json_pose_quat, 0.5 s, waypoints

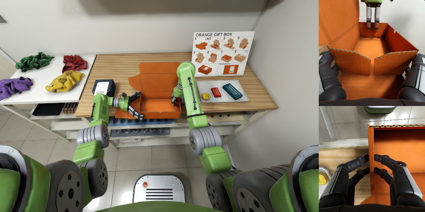R 554 -120 937, 0 0 -100, -1 100 0, 5, tips 18 -11 145, 18 10 144, -18 10 144, -18 -11 144. L 551 97 917, 2 -98 -21, -100 -2 0, 126, tips 19 86 137, 18 -85 138, -18 -85 138, -18 88 137. Base. Head 0 56. Camera 105 1 1572, 56 0 -83, 0 -100 0
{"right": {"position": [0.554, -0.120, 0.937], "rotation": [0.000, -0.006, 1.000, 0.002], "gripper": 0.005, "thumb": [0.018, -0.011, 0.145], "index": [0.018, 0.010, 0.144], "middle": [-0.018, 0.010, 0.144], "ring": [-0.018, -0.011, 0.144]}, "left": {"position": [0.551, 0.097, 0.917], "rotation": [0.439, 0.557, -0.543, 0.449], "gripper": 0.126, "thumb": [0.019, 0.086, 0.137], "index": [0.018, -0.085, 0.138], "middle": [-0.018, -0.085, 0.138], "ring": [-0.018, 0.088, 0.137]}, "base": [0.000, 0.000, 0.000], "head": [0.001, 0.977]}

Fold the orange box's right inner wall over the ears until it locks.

{"right": {"rotation": [0.000, -0.007, 1.000, 0.001], "gripper": 0.014, "thumb": [0.018, -0.015, 0.144], "index": [0.018, 0.015, 0.143], "middle": [-0.018, 0.015, 0.143], "ring": [-0.018, -0.015, 0.144]}, "left": {"position": [0.551, 0.096, 0.917], "rotation": [0.440, 0.557, -0.543, 0.449], "thumb": [0.019, 0.085, 0.138], "index": [0.018, -0.081, 0.141], "middle": [-0.018, -0.083, 0.139], "ring": [-0.018, 0.083, 0.139]}}
